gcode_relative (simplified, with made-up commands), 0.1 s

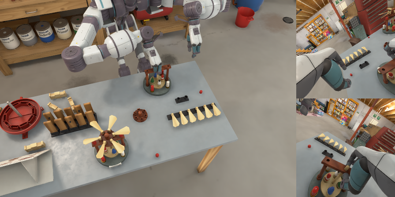R 615 -25 163, 8 5 -100, 99 -14 7, 11, tips 25 36 132, 26 78 134, 9 56 79. L 656 194 276, 5 -1 -100, -99 13 -5, 22, tips 21 -28 153, 22 -87 154, 9 -54 93. Base. Camera 1475 -479 1299, -50 23 -83, 42 91 0

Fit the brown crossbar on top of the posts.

T1 G91 G1 X-0.3 Y-1.0 Z-0.3 A0.0 B0.0 C0.0 S0.0
T2 G91 G1 X0.0 Y0.0 Z0.0 A0.0 B0.0 C0.0 S21.9
